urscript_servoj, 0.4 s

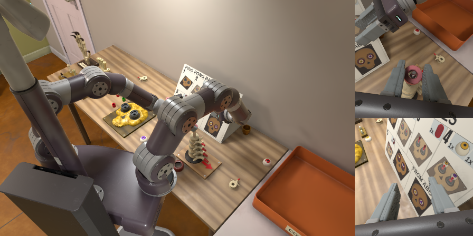R joints 33 40 44 63 -97 -50 -139, 568 -319 186, 64 50 -59, 61 -80 -2, 52. L joints -38 16 67 60 105 34 45, 405 -234 238, 15 -80 -58, -98 -18 0, 32. Torso joints 786. Base. Camera -368 -417 1093, 67 22 -71, 27 -96 -5
servoj([0.5821, 0.7036, 0.7733, 1.1082, -1.6868, -0.8813, -2.4184]) # right
rq_move(114) # right
servoj([-0.6637, 0.2828, 1.1730, 1.0494, 1.8339, 0.5946, 0.7813]) # left
rq_move(168) # left
set_torso([0.786])
set_base([0.000, 0.000, 0.0000])

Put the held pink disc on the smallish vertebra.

servoj([0.5817, 0.7056, 0.7720, 1.1067, -1.6876, -0.8811, -2.4167]) # right
servoj([-0.6635, 0.3361, 1.1997, 0.9979, 1.8727, 0.6029, 0.7342]) # left
rq_move(180) # left
set_base([0.000, 0.000, 0.0003])
